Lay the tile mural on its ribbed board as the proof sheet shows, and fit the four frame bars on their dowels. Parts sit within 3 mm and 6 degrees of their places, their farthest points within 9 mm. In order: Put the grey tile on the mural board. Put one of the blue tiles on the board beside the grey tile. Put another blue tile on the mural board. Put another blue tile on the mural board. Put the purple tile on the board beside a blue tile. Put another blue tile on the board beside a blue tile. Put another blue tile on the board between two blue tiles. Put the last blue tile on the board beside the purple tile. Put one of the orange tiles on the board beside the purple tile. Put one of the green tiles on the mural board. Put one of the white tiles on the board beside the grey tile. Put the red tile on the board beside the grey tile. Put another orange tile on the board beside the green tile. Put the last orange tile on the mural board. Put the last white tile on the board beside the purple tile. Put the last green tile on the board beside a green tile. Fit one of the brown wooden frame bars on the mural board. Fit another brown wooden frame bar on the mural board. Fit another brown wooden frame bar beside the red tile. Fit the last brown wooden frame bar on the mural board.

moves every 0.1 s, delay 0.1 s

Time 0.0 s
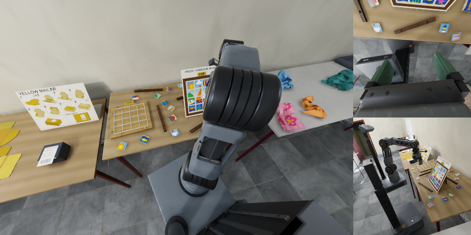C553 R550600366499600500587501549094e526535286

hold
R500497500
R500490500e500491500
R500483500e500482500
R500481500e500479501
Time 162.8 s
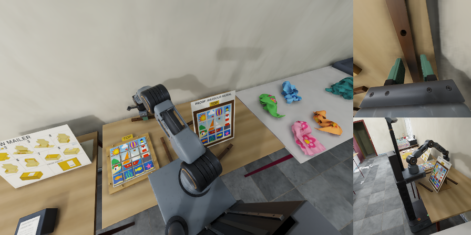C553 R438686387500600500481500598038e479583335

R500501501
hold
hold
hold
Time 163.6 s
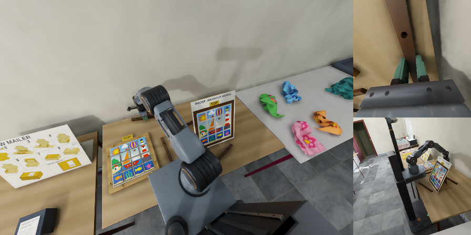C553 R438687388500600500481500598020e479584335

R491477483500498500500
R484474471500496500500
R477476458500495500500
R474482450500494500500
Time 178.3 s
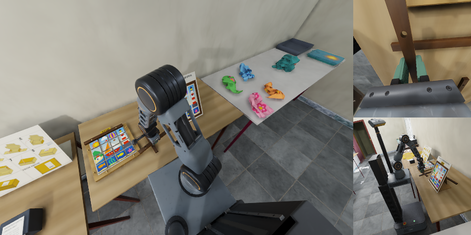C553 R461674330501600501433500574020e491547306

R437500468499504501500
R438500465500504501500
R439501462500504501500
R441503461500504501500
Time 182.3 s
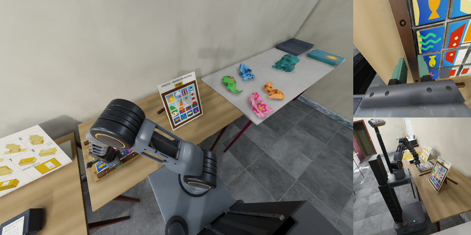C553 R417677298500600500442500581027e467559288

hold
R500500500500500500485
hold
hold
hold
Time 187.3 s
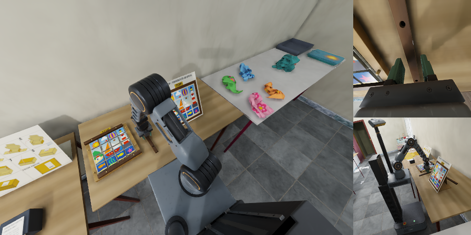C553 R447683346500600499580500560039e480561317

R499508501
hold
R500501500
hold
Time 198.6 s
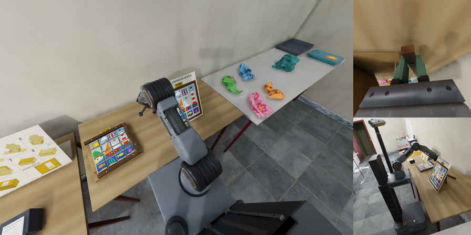C553 R456674395526590536419500559020e481570327

R454497452500482500500
R456500452500482500500
R457501451500482500500
R457500449500482500500
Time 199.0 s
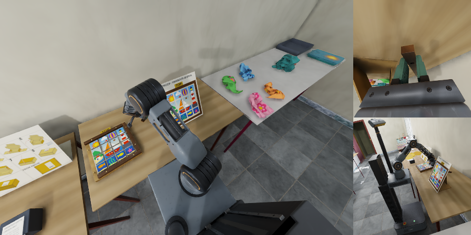C553 R437672375515590541406500535020e474565315

R458500448500482500500
R459500448500482500500
R460500447499482500500
R461501446499482500500
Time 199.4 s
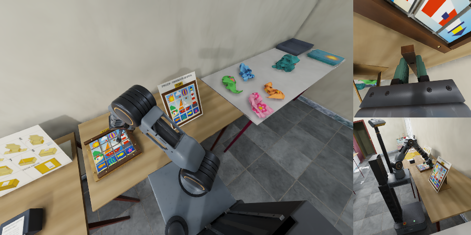C553 R422672355506590544401500512020e469564306

R462500446500482500500
R464500445500483500500
R465500444500483500500
R466500443500482501500
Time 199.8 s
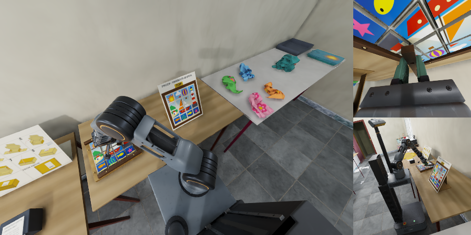C553 R407672331494590544401501486020e464564294

R466500443499482501500
R468501442499482500500
R469503442500482500500
R472504445500483500500
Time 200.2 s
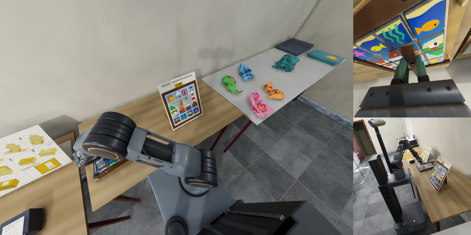C553 R391673303482590540409500458020e459567279

R477505452500486500500
R485504467500491500500
R492504482500495500500
R496501493
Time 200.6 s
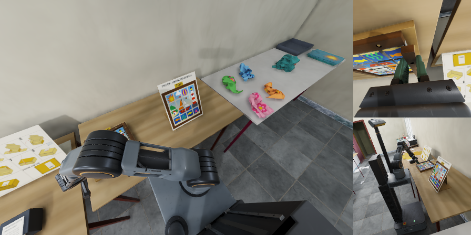C553 R383675286475590536418501442020e457571272

hold
hold
hold
hold
R500500501500499501500
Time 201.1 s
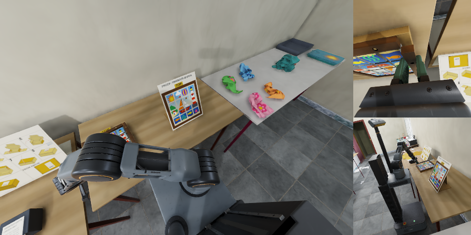C553 R382675285475590536419500442020e457571272

hold
R501500500500500500500
hold
hold
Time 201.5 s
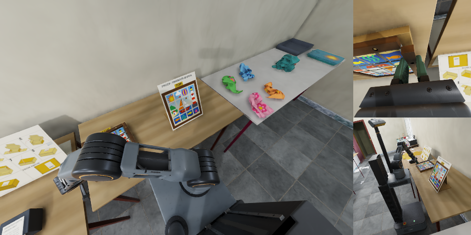C553 R382675285474590535419500441020e457571272

R504502499
R507504498
R505504498
R501504499
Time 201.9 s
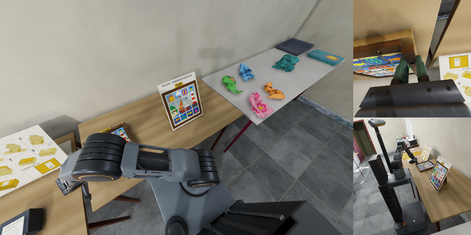C553 R384676284474590536419500441020e457571272

R500504500
R500504500
R500505500
R500507500
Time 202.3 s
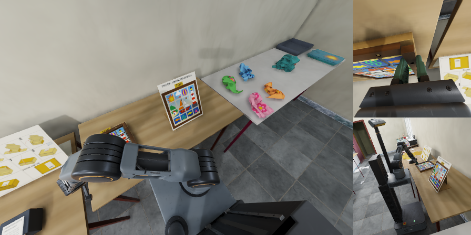C553 R384678284474590536419500441020e456572271

hold
R501504500
hold
hold
R500500500500500500500
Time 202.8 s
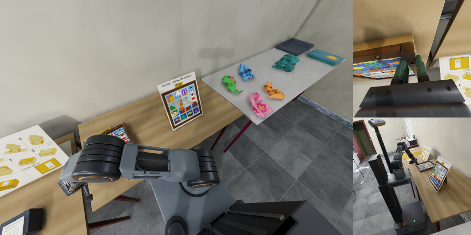C553 R384679284474589536419500441020e456572271

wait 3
R500500500500500500510
R500500500500500500507
hold
hold
R499497501499500499500
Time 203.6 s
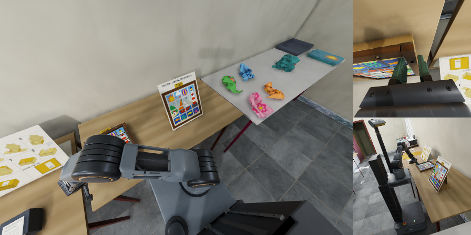C553 R384679284474590536419500441027e456572271

R499490503498500498500
R497486506496500497500
R493492511493500495500
R489499516491500493500
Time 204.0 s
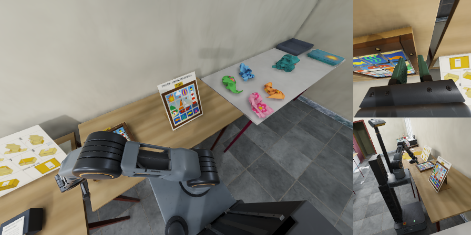C553 R382675287478593531419500441027e456571274

R487503520489500492500
R487502520488500492500
R487502520488500492500
R487502519488500492500
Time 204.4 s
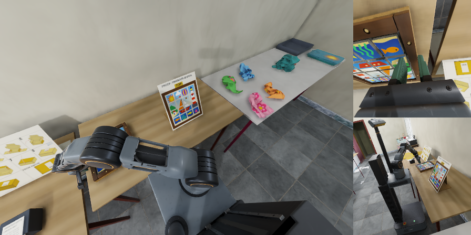C553 R377676294488598517419500441027e453577280

R488503518489500492500
R490502515491500494500
R493501510494500496500
R496500506496500498500
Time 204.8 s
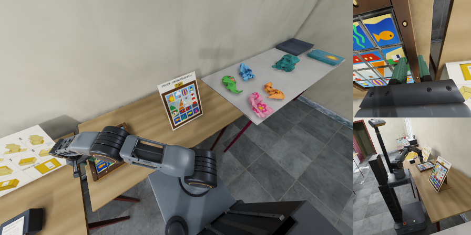C553 R372677301498600502419500441027e449588288

R498501503498500499500
hold
R500500500
R500499500501500500485
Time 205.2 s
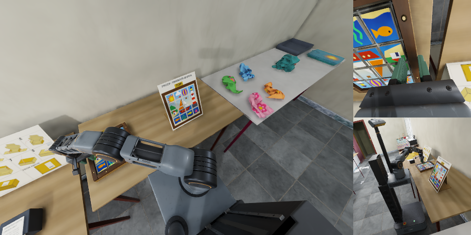C553 R372677302500600500419500441027e448592289

hold
R500500500500500500500
hold
hold
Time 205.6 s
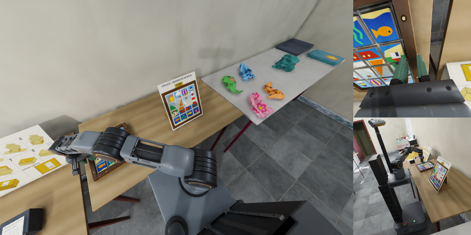C553 R371677302500600500419500441018e448592289

hold
R500502500
R500508500
R500513500
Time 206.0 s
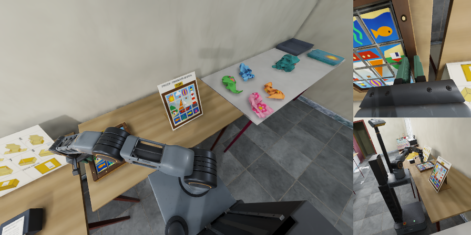C553 R371678302500600500419500441012e448593289

R500513500
R500512500
R501512500
R501515500
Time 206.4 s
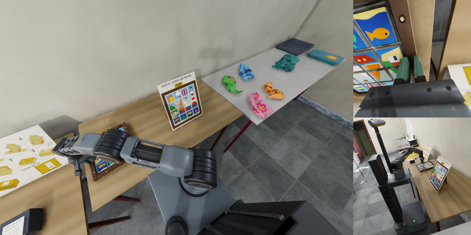C553 R371681302499600500419499441012e447596290

hold
hold
R501519500
R501522500
hold
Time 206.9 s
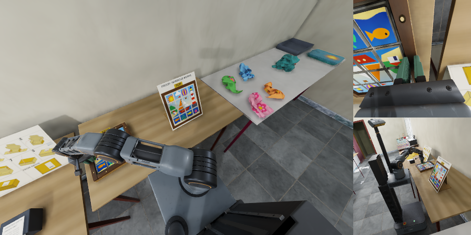C553 R370681302499600499419499441012e446596290

hold
R501524500
R501525500
hold
hold
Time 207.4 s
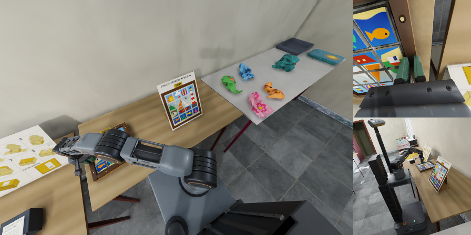C553 R370681302499600499419498441012e446596290

R501511500
R501498500
R501492500
R501487501501500500540
R504482506501502500540
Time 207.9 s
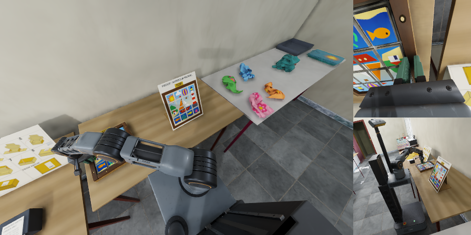C553 R372679302500600500419500441012e448593289

R508477514500503500540
R515471526500506500540
R521467535500508500540
R525464543500510500540
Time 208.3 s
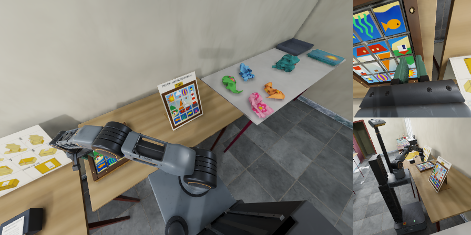C553 R375670308500600500416500445025e451585292

R528463548500510500536
R530464551500511500500
R530466550500511500500
R527470546500511499500
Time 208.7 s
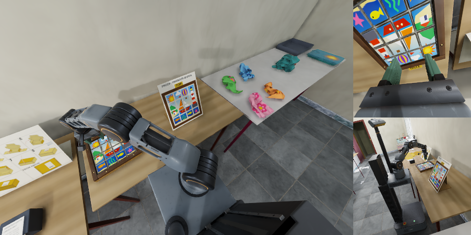C553 R386655327499600500409499458061e460572300

R523475539500509499500
R516482529500506500500
R511488519500504500500
R506495509
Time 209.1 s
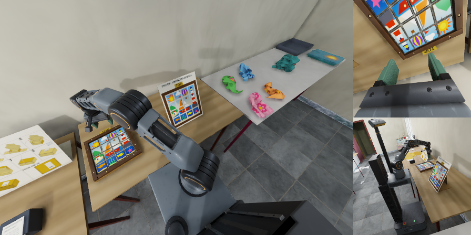C553 R395644344499600500405499470070e467567307

hold
R500500500
hold
hold
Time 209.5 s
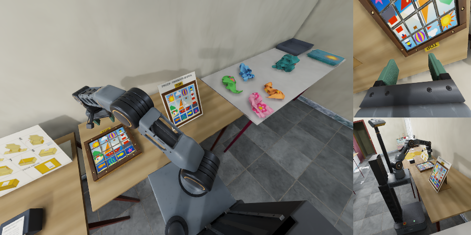C553 R397642347500600500404500472070e468566308

hold
hold
hold
hold
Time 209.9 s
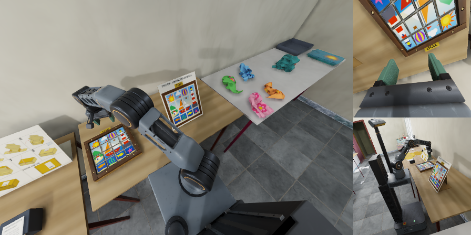C553 R397642347500600500404500472070e468566308

hold
hold
hold
hold
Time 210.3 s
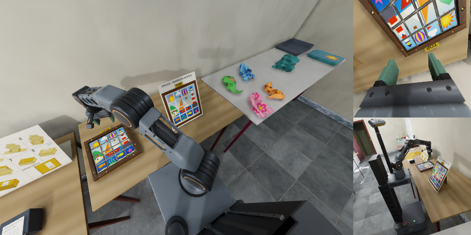C553 R396642347500600500404500472070e468566308

done
